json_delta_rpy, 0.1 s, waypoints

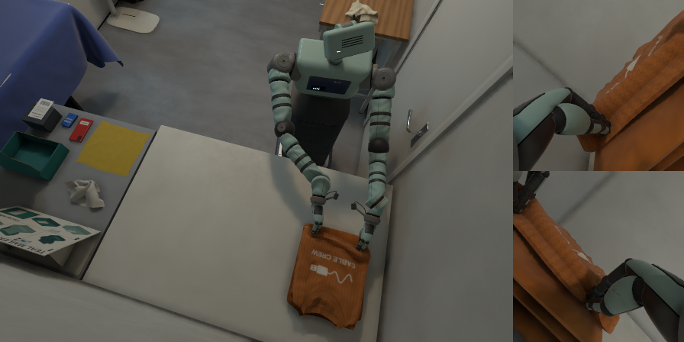R 792 23 79, 54 -1 -84, 84 -1 54, 0, tips 12 32 105, 18 40 105, 2 42 106. L 832 205 78, 51 -7 -85, -85 12 -52, 0, tips 13 -38 105, 18 -42 105, 6 -38 105. Base. Camera 1127 -180 1315, -41 -6 -91, -17 99 1

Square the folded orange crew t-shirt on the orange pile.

{"right": {"position": {"x": -0.7, "y": 0.1, "z": 2.9}, "thumb": {"thumb_x": 2.3, "thumb_y": 22.3, "thumb_z": -9.3}, "index": {"index_x": -2.2, "index_y": -12.0, "index_z": -5.6}, "middle": {"middle_x": 1.9, "middle_y": -7.6, "middle_z": -4.7}}, "left": {"position": {"x": 0.3, "y": 0.0, "z": -0.1}, "thumb": {"thumb_x": 2.5, "thumb_y": -22.4, "thumb_z": -9.6}, "index": {"index_x": -2.6, "index_y": 15.1, "index_z": -6.7}, "middle": {"middle_x": -1.4, "middle_y": 5.9, "middle_z": -3.3}}, "base": {"forward": -0.6, "left": 0.0, "turn_left": 0.0}}
